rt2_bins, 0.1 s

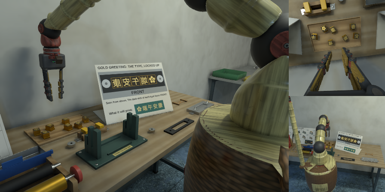R 828 -27 946, 0 1 -100, 31 95 1, 34. Base. Camera 95 528 1229, 44 -85 -30, -88 -48 6

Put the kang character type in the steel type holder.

0 119 129 125 128 128 94 190 128 128 128
